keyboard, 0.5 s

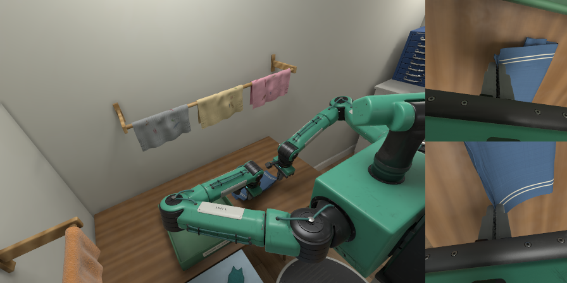R 246 867 782, -9 99 15, -46 -17 87, 2. L 72 869 677, -7 99 15, -46 -17 87, 2. Base. Camera 1730, -8 60 80, 99 13 0

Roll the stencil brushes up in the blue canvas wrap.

R> a11 r33 w20 i5 j3 L> a10 r34 w19 i5 j2
